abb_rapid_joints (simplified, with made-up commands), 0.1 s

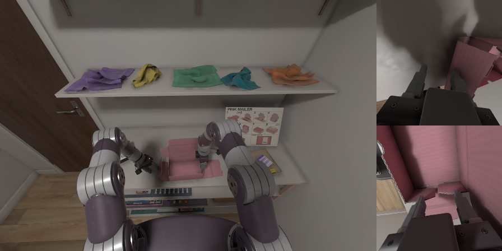R joints -12 49 25 78 0 27 -81, 490 -97 74, 1 0 -100, 100 6 1, 62. L joints 18 56 27 75 40 42 -51, 457 215 47, -5 -47 -88, 4 -88 47, 51. Torso joints 782. Base. Camera 21 1 861, 72 -1 -69, -1 -100 0
T_ROB_R: MoveAbsJ [-12.1,48.8,25.1,78.4,-0.5,27.4,-81.0], v10, fine, tool0;
T_ROB_R: g_MoveTo 62.0;
T_ROB_L: MoveAbsJ [17.6,55.8,26.6,75.1,40.4,42.0,-50.8], v10, fine, tool0;
T_ROB_L: g_MoveTo 51.2;
Set_torso [781.6];
Set_base [0.0,0.0,0.0];

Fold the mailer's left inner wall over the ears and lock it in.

T_ROB_R: MoveAbsJ [-12.1,50.6,24.8,77.1,-0.5,27.9,-81.1], v80, fine, tool0;
T_ROB_L: MoveAbsJ [16.9,55.3,26.6,75.3,40.9,42.3,-50.3], v60, fine, tool0;
T_ROB_L: g_MoveTo 51.5;
Set_torso [780.7];
